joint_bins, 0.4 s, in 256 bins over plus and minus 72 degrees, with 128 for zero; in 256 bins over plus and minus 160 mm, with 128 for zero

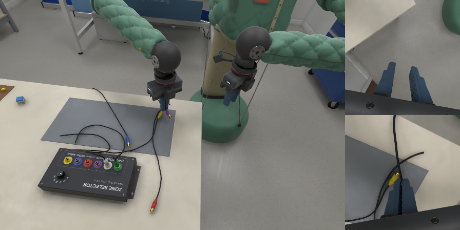R joints 86 81 -96 119 84 -82 11, 610 -499 47, 0 0 -100, -46 89 0, 2. L joints 83 3 -86 96 -97 94 -52, 636 -271 107, 0 0 -100, -59 81 0, 26. Torso joints 580. Camera 1092 -519 556, -65 7 -75, 5 100 5

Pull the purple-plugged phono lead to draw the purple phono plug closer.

126 122 125 127 125 132 121 1 128 128 128 128 128 128 128 59 128
